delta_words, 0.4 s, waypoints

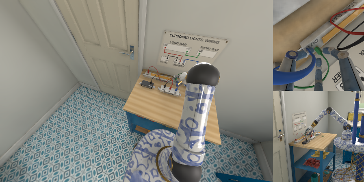R 375 603 589, -13 74 66, -14 -67 73, 30, tips 0 -24 147, 19 11 147, -20 12 147. Base. Camera 661, 0 80 60, 100 0 0

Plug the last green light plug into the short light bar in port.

R right 9 up 110 near 90 tipnear 19 tipright 3 open 12t500495500i505502500m495503500 B500500500
